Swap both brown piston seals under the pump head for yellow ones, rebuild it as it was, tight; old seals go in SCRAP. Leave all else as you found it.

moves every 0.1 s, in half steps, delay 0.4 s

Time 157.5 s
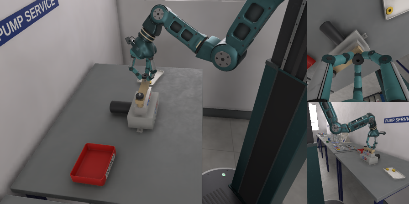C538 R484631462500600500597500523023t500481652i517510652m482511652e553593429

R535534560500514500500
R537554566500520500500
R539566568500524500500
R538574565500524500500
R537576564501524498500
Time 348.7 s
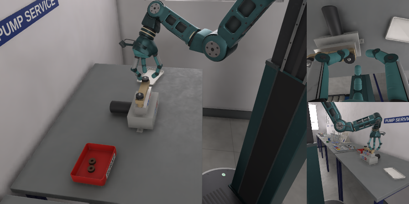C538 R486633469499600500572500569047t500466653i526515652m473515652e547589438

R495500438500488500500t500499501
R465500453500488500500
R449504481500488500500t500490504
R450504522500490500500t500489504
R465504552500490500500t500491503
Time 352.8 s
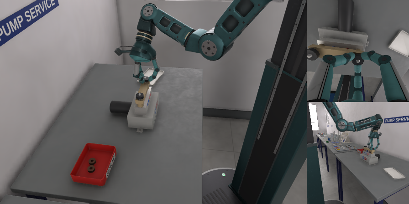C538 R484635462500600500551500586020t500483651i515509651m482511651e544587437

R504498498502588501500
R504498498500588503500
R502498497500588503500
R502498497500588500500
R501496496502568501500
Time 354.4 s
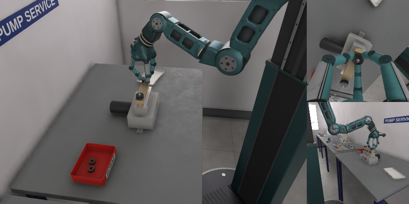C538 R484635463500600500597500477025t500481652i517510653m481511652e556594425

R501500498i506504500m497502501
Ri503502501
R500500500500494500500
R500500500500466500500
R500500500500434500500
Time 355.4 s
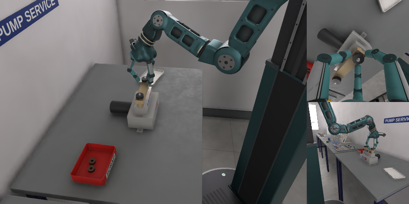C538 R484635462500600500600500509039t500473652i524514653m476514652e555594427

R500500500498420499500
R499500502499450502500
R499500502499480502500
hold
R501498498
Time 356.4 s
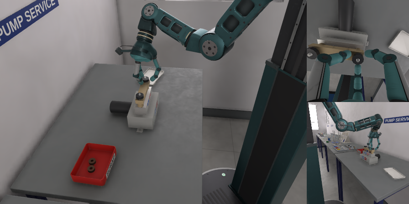C538 R484635462500600500551500586039t500473652i524514653m476514652e545588438

Rt500506500i495497500m504497500
R500500500t500505500i495497500m502499500
Rt500501499i497499499m502499499
Rt500517491i477487486m523487487
Rt500533478i460477465m540477467
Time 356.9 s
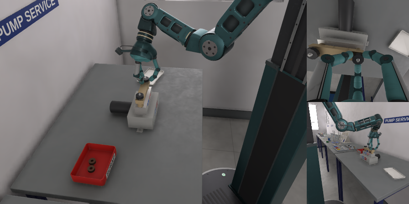C538 R484635462500600500551500586028t500479653i519511653m480512653e545588437

Rt500542467i453473447m547473449
Rt500541468i454473449m546473451
hold
Ri455474450m545474452
hold
hold
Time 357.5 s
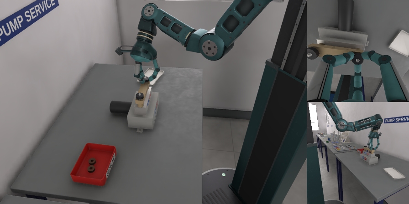C538 R484635463500600500551500586021t500482652i516509652m483510651e545588437

hold
R498498499500506500500
R498498499501536498500
R500498500501568498500
R500498497500584500500
R500498497502586501500
R500498497502586501500
R500498497500586500500
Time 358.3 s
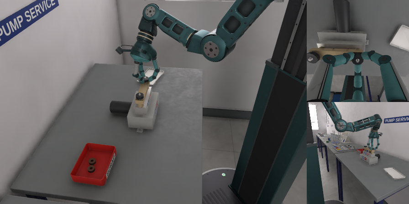C538 R484635463501600500565499576021t500482651i516509651m483510651e546588437

R498498499500588500500
R498498499502582501500
R498496499502552501500
hold
hold
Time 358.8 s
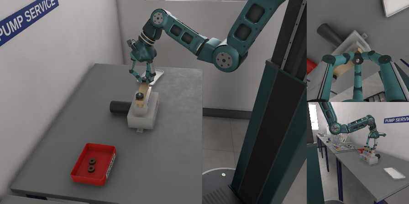C538 R484635463501600499600500507021t500482651i516509651m483510651e554593428

hold
Rt500523487i472483480m528483481
Rt500501500i499500500m501500500
R497498498t500499500i501500500m499500500
Rt500499500
Rt500499499i500500499m499500499
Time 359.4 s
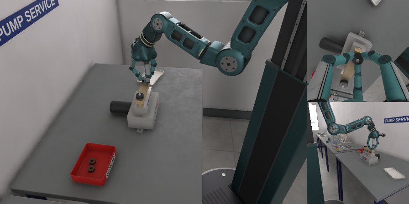C538 R485635463500600500597500476021t500482651i516509652m483510651e556594425

Rt500498499i500500499m499501499
Rt500494500i505503499m495503500
hold
Rt500496501i505503500m497502501
R502500501i502501501
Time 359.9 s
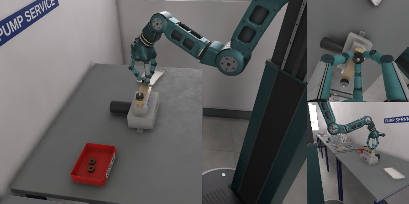C538 R484635462500600500597500476028t500479652i520511653m480511652e556594425

R502500501500482500500
R502500501500448500500t500499500
R501500498500422500500
R500500500500414500500
R499500502500414500500
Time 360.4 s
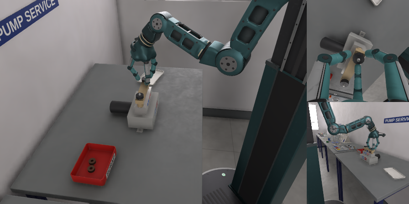C538 R484635462500600500597500478039t500473652i525514652m476514652e556594425

R499500502500414500500
R500500500500414500500
R500500500500414500500
R499498502500432500500
R499498502498466499500
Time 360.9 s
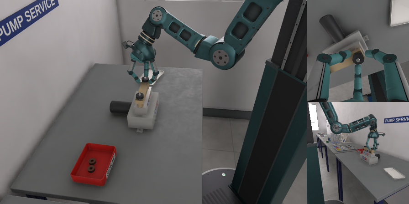C538 R484635462500600500588500547040t500472652i525514653m476514652e552592431

hold
hold
hold
hold
hold
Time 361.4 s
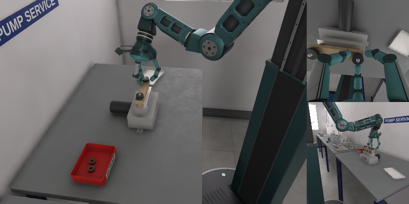C538 R484635462500600500550500586040t500472652i525514653m476514652e545588437

R502500501
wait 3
Rt500504500i495497500m504498500
hold
Rt500504500i495497500m504497500
Rt500504500i495497500m504497500
Rt500504500i495497500m504497500
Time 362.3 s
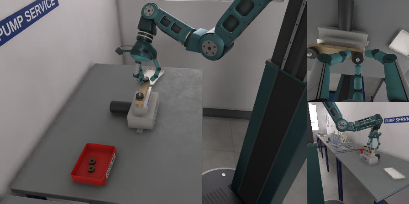C538 R484635462500600500551500586040t500472652i525514653m476514652e545587438

Rt500504500i495497500m505497500
Rt500508497i489494494m511494495
Rt500525486i469482477m531482478
Rt500538473i456474455m544475456
Rt500540469i453473448m546473449
Rm545474451
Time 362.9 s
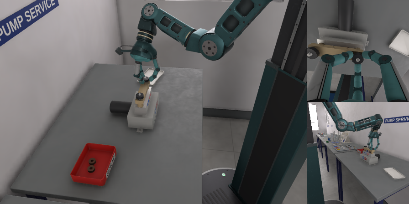C538 R484635462500600500551500586026t500478653i518510654m481511653e545587438

Rt500538471
hold
hold
hold
hold
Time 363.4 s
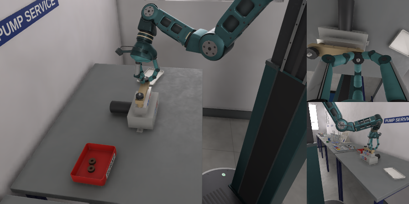C538 R485635462500600500551500586021t500482651i517510652m484509651e545588437

R499496502500520500500
R499496502500554500500
R500496503500578500500
R500496503502586501500
R502496501502586501500
R502496501499588502500
R502496501499588502500
R502496501500586500500
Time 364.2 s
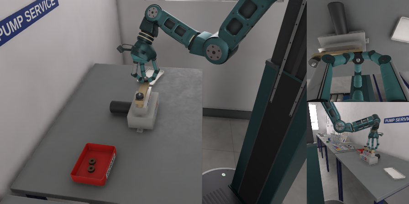C538 R484635462501600500576499565021t500481651i516510652m484509651e549590434

R502496501502566501500
R502496501502534501500
hold
hold
Rt500530480i460477464m538479467
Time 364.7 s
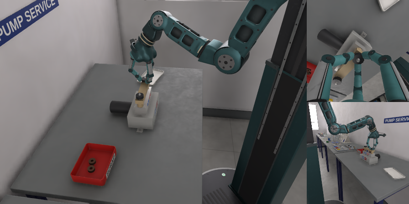C538 R484635462501600499600499491021t500481651i517510652m484509651e555594426

Rt500511495i484491491m515492492
Rt500499500i500500501m500500501
Rt500499500i501500500m499500500
Rt500499499i501501499m500500499
Rt500499499i501501499m500500499
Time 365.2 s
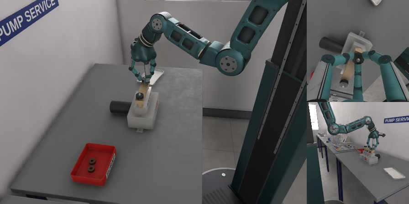C538 R484635462500600500597500477022t500481651i517510652m484509651e556594425

Rt500496500i505503500m496502499
Rt500493501i506503500m495503499
Rt500495501m495503500
Rt500498501i502501500m497501501
R500500500500494500500
R500500500500466500500
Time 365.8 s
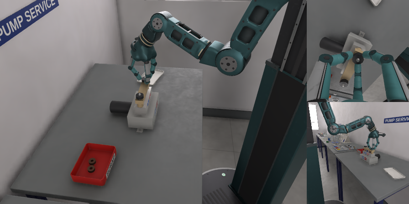C538 R484635463500600500597500477030t500477651i520511652m480512652e556594425

R500500500500434500500
R500500500500418500500
R500500500500414500500
R500500500498412499500
R499500502498414499500
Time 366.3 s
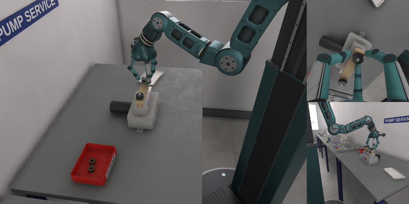C538 R484635462500600500599500487040t500472652i524514653m476514653e556594426

R499500502500414500500
R500500500499420502500
R500498500499450502500
R500498500500482500500
hold
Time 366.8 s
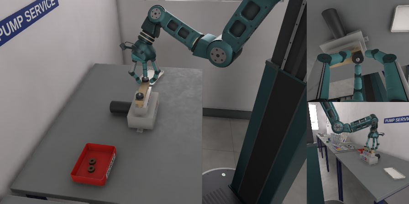C538 R485635462501600500580499560040t500472652i524514653m476514653e549591433

hold
Rt500502500i497499500m503498500
Rt500505500i495497500m505497500
hold
Rt500504500i495497500m505497500
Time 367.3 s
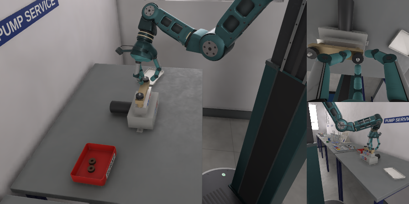C538 R485635462500600500551500586040t500472652i524514653m476514653e545588437

R500500500t500504500i495497500m505497500
Rt500504500i498499500m505497500
Rt500501500i498499499m502499499
Rt500517492i477487486m522487486
Rt500531480i461477467m538478467
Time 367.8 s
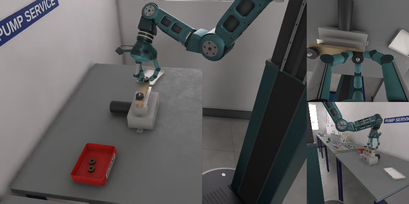C538 R485635462500600500551500586029t500477652i519511653m481511653e545588437

Rt500531480m538478468
Rt500530481m537479469
Ri463479470
hold
hold
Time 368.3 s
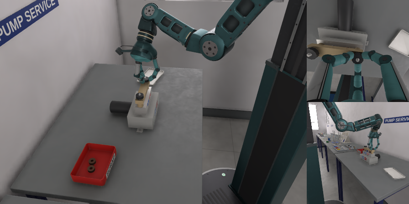C538 R484635463500600500551500586022t500481651i517510652m484509652e545588437

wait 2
R501498498500506500500
R500498500500534500500
R500498500500566500500
R501498498500584500500t500533478i460477464m540477463
R498498499500588500500t500537473i457475458m543475457
R498498499502588501500t500541468i455474451m545474451
R498498499502588501500t500541469i455474452
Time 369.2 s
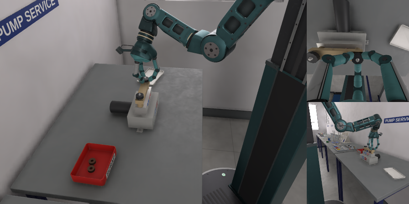C538 R485635463501600500565500576021t500480651i516509652m484509652e546589436

R497498500502588501500
R497498500500582500500m544474452
R497498500502554501500
R496498502
hold
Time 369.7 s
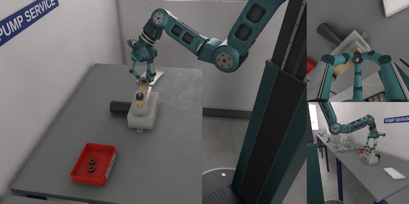C538 R485635462500600500600500508021t500480651i516509651m485509651e554593428

hold
Rt500524487i473484481m526484481
Rt500499500i499500500m501500500
Ri501500500m499500500
Rt500499500
Rt500499500i501501500m500500499
Rt500498500i501501500m500500499
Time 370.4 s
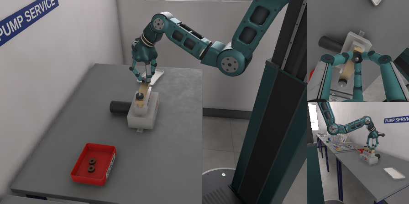C538 R485635462500600500598500478021t500479652i515509651m486508651e557594425

Rt500495500i506503500m495503499
Rt500497500i507504500m494503499
R500500500i505503500m494503500
Rm498501501
R501500498498478499500
